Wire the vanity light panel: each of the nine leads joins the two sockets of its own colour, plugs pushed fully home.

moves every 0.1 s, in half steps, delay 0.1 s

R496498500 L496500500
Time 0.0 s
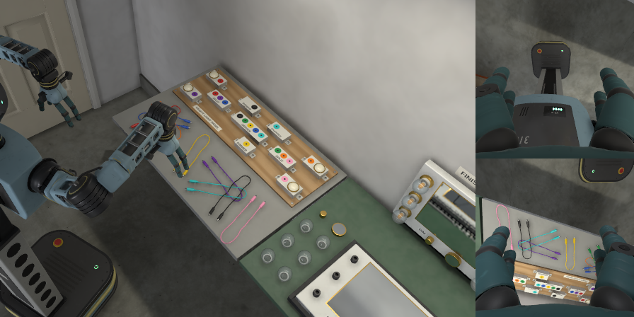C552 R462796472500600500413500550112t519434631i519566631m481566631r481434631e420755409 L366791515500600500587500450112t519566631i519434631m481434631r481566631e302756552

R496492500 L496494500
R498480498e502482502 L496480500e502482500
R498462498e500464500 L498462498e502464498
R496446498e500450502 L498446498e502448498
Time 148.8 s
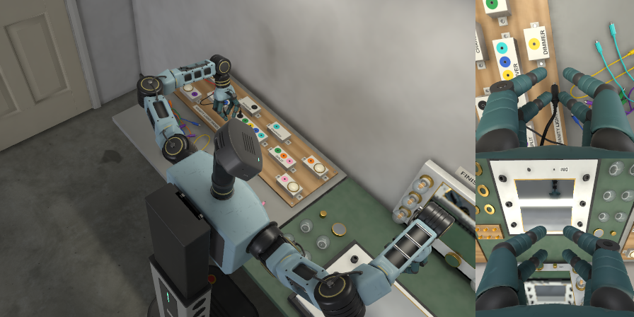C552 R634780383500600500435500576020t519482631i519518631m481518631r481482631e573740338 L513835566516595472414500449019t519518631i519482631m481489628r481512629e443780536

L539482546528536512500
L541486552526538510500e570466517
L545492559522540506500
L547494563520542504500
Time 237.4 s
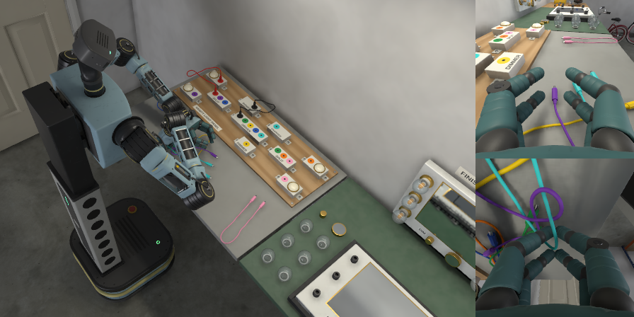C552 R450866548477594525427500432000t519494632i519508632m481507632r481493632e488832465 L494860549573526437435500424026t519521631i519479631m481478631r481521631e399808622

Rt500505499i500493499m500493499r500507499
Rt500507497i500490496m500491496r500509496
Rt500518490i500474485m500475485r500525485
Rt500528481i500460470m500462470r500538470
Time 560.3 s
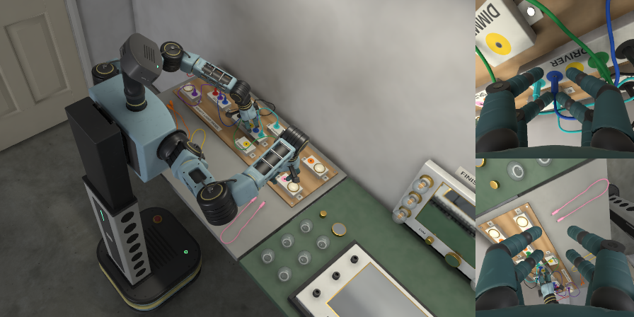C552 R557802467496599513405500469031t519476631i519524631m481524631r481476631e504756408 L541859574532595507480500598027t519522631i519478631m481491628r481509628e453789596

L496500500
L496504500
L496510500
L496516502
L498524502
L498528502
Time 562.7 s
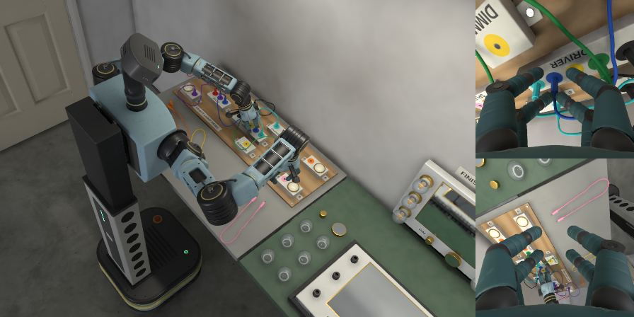C552 R557802467496599513405500469031t519476631i519524631m481524631r481476631e503756408 L541859574531595506480500598027t519522631i519478631m481491628r481509629e453790596

Lt500503500i500497500m500493501r500504500
L496494500m500480503r500520502
L496496500500500500500m500477503r500523502
Lm500485503r500521502
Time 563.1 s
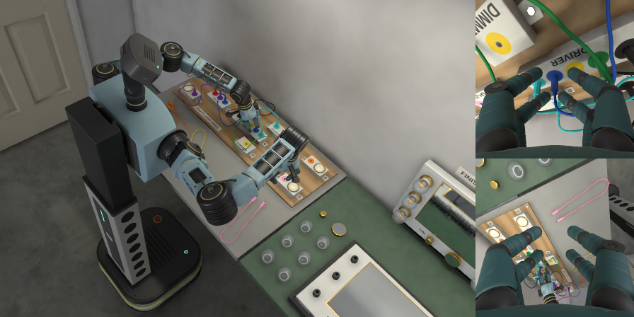C552 R557801467496599513405500469031t519476631i519524631m481524631r481476631e503756408 L541858574532595507480500598032t519524631i519476631m481482630r481517630e453790596

Lm500497501r500506501
L498490500
L496474500m500503500r500496500
L494446502r500497500e498468506
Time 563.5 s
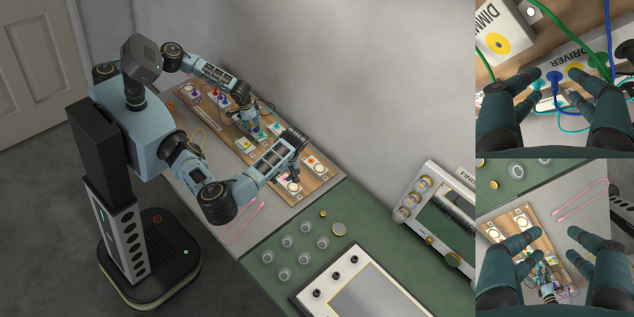C552 R557802467495599513405500469031t519476631i519524631m481524631r481476631e504756408 L541858574531595506480500598033t519525631i519475631m481474631r481528631e453790596

L488422506r500497500
L468406518500498500500
L446404529
L420416543500496502500
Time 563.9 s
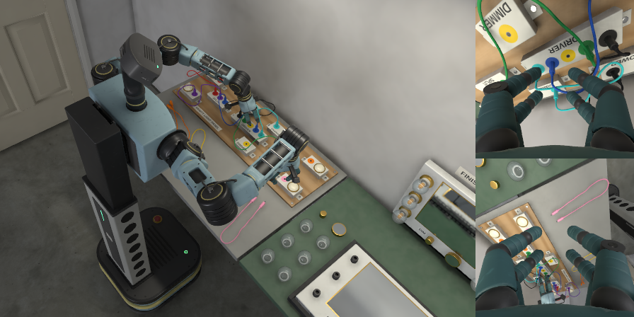C552 R557802467495599513405500469031t519476631i519524631m481524631r481476631e504755408 L537843576532595507480500598033t519525631i519475631m481475631r481525631e449781601

L405434551498496504500
L393456557498494506500e411468563
L387470561
L383480563498496506500
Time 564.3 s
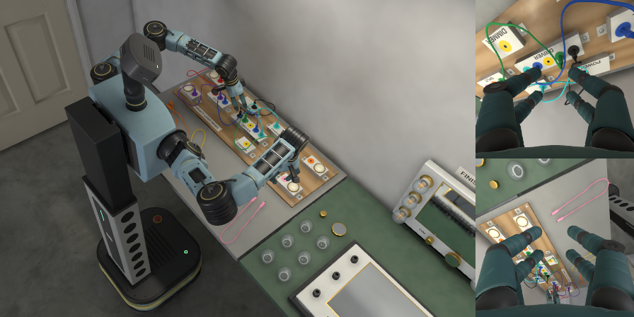C552 R557802467495599513405500469031t519476631i519524631m481524631r481476631e504755408 L523834584530595507477500597033t519525631i519475631m481475631r481524631e438776610

L383486563498496506500
L383488563498494508500
L381488563e388496529
L381488563498496508500e384496521
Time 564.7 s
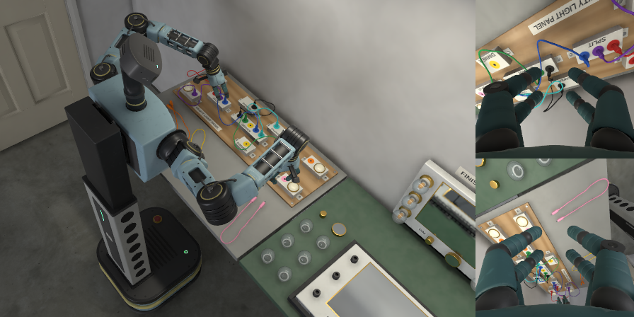C552 R557802467495599513405500469031t519476631i519524631m481524631r481476631e504756408 L503831595528596507475500597033t519525631i519475631m481475631r481524631e419775618

L383488563498496506500
L383488563498496506500
L383488563500494506500
L383488563500494506500
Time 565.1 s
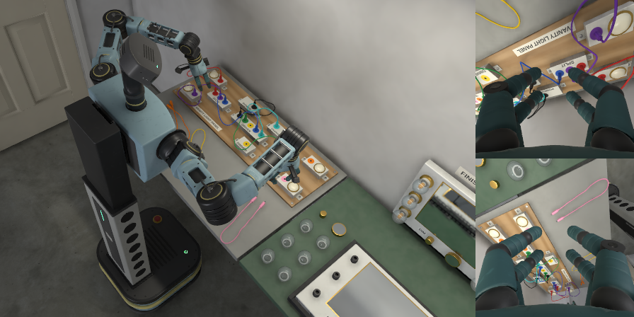C552 R557802467495599513405500469031t519476631i519524631m481524631r481476631e504756408 L481829607525597507472500596033t519525631i519475631m481475631r481524631e393776621

L383488563498494508500
L383488563
L383488563498496506500
L383488563498496506500
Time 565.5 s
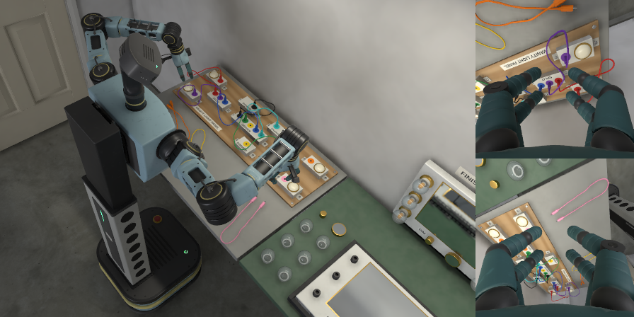C552 R557802467495599513405500469031t519476631i519524631m481524631r481476631e504756408 L464827617522597507469500595033t519525631i519475631m481475631r481524631e378778618

L383488561498496506500
L383488561498496506500
L383488563500494506500
L383490563500494508500
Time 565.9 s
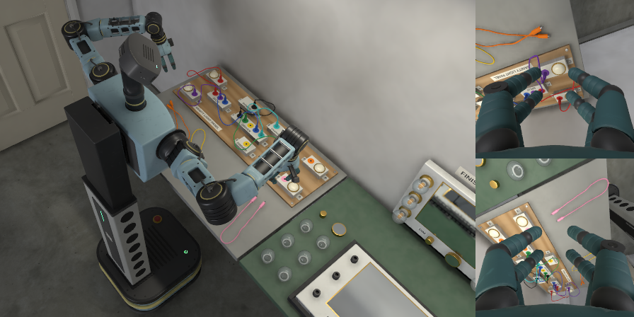C552 R557801467496599513405500469031t519476631i519524631m481524631r481476631e504756408 L442824629520598506467501594033t519525631i519475631m481475631r481524631e357783608

L383488563
Re500500500 L383488561498496506500e453522455
L383488561498496506500e462524458
L385488561498494506500
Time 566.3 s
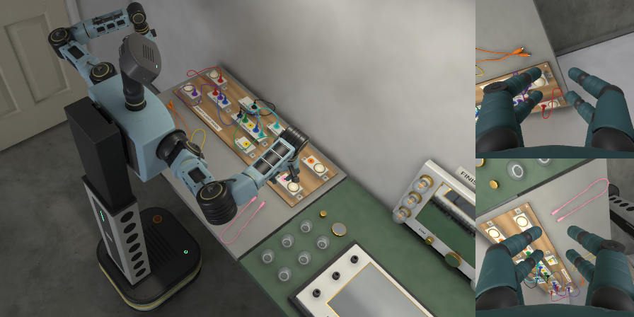C552 R557802467496599513405500469031t519476631i519524631m481524631r481476631e504756408 L425822638517598506465500594033t519525631i519475631m481475631r481524631e350785601

L389490559498494506500
L401490553
L416492543500496506500
L440494531
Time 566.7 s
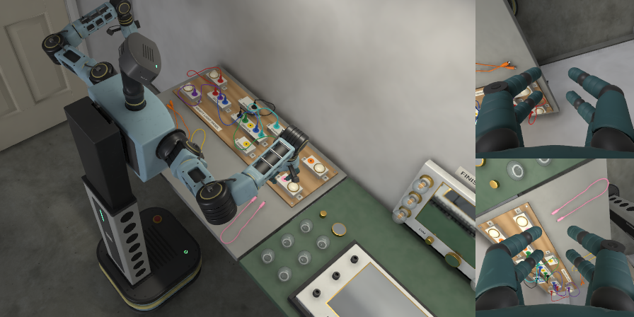C552 R556801467496599513405500469031t519476631i519524631m481524631r481476631e504755408 L405820649515599505462501592033t519525631i519475631m481475631r481524631e345788595

L460496518
L478498510
L490498504
hold
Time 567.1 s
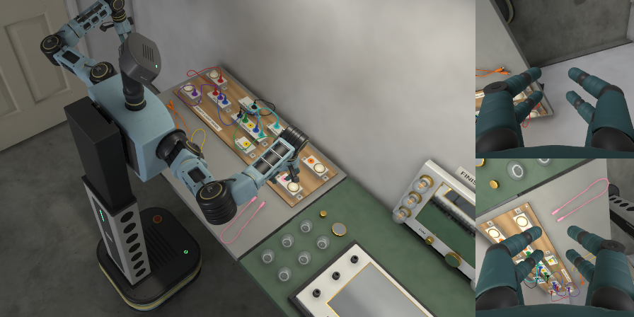C552 R557801467496599513405500469031t519476631i519524631m481524631r481476631e504755408 L400820652513599506461500592033t519525631i519475631m481475631r481524631e344788594

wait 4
L502500498
hold
hold
hold
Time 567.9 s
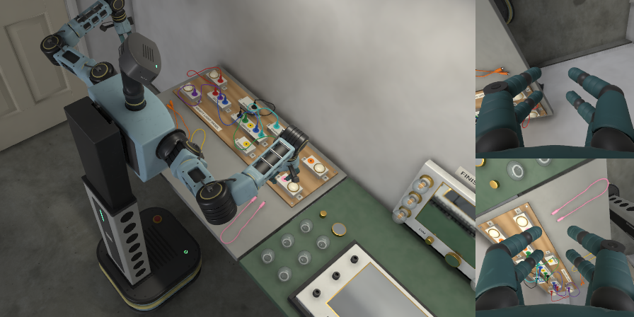C552 R557801467496599513405500469031t519476631i519524631m481524631r481476631e504755408 L400820652513599506461500592033t519525631i519475631m481475631r481524631e344788594

hold
R500504504502502500500
R502512520510504502500
R507524546520510506500
R509536576530516512500e540538504
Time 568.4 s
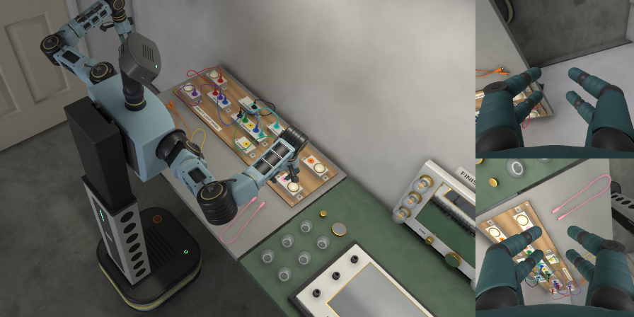C552 R557803470495599516405500470031t519476631i519524631m481524631r481476631e504756408 L400820652513599506461500592033t519525631i519475631m481475631r481524631e344788594

R511548606542524518500e554554507 L500498498
R508554636552532527500e564568513
R498554666560540537500e570576521
R486550692565548551500e578590533
